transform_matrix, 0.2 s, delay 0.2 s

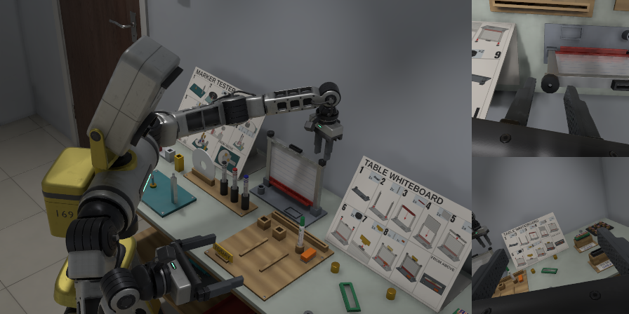R 345 -298 480, 81 58 -7, 57 -82 -9, 110. L 550 475 254, 0 0 -100, -64 77 0, 36. Base. Camera 468 -1180 1310, -10 83 -55, 99 13 2
right matrix: 0.113 0.570 0.814 0.345 -0.037 -0.816 0.577 -0.298 0.993 -0.095 -0.071 0.480; gripper: 0.110
left matrix: -0.771 -0.637 -0.003 0.550 -0.637 0.771 0.000 0.475 0.003 0.002 -1.000 0.254; gripper: 0.036
base: 0.000 0.000 0.000

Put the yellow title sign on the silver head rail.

left matrix: -0.607 -0.794 -0.019 0.523 -0.794 0.607 -0.019 0.441 0.026 0.004 -1.000 0.266
